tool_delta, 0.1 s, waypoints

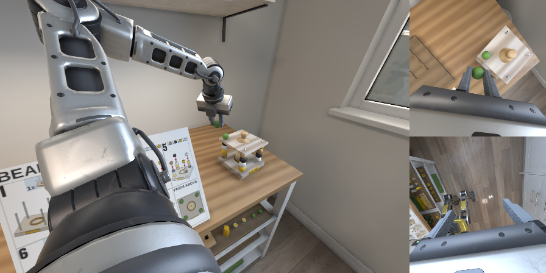R 399 21 -276, 0 100 0, 47 0 -88, 110. L 48 238 522, 16 91 38, 92 1 -40, 26. Base. Head 62 30. Camera 467, 0 50 87, 100 0 0

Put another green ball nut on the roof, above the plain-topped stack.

R500501500 L506554491488500525486 B500500500 E499500
